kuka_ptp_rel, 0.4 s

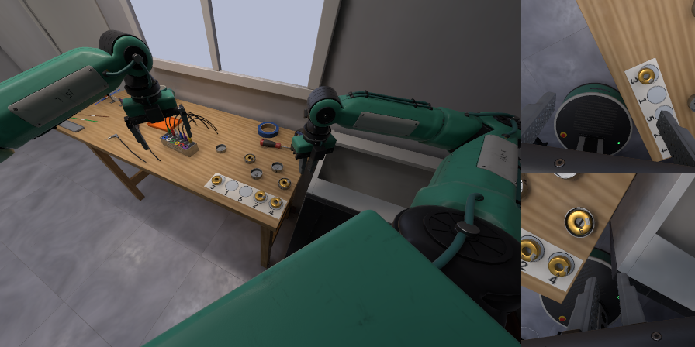R joints 74 79 -68 134 93 -97 -111, 393 -350 144, -1 0 -100, -24 -97 0, 20. L joints 96 14 -80 82 -86 102 -111, 614 -1 241, 0 0 -100, 0 -100 0, 110. Torso joints 586. Camera 124 -39 555, 58 -32 -75, -48 -88 0

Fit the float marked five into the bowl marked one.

END
